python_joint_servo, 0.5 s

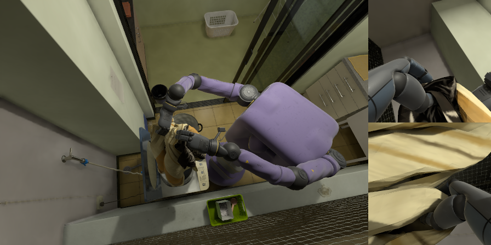R joints 81 66 -39 96 78 -72 -28, 526 -420 1669, 56 -22 -80, 66 70 27, 0, tips 17 31 106, 26 44 107, 7 44 107. L joints 117 -19 -86 46 47 -13 76, 499 -306 1804, 36 -80 -48, -43 31 -85, 2, tips 14 -26 106, 26 -43 108, 7 -43 108. Torso joints 744. Camera 629 -160 2440, -26 -25 -93, -72 70 1
right.servo_j([1.413, 1.146, -0.676, 1.674, 1.369, -1.261, -0.489])
right.gripper.move(0.000)
right.move_thumb(0.017, 0.031, 0.106)
right.move_index(0.026, 0.044, 0.107)
right.move_middle(0.007, 0.044, 0.107)
left.servo_j([2.034, -0.328, -1.505, 0.807, 0.826, -0.229, 1.328])
left.gripper.move(0.002)
left.move_thumb(0.014, -0.026, 0.106)
left.move_index(0.026, -0.043, 0.108)
left.move_middle(0.007, -0.043, 0.108)
torso.move(0.744)

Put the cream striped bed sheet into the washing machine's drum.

right.servo_j([1.396, 1.144, -0.690, 1.677, 1.366, -1.260, -0.473])
right.move_thumb(0.022, 0.067, 0.086)
right.move_index(0.026, 0.021, 0.091)
right.move_middle(0.007, 0.030, 0.099)
left.servo_j([2.020, -0.324, -1.506, 0.818, 0.816, -0.234, 1.328])
left.gripper.move(0.000)
left.move_thumb(0.021, -0.062, 0.088)
left.move_index(0.026, -0.018, 0.090)
left.move_middle(0.007, -0.027, 0.099)
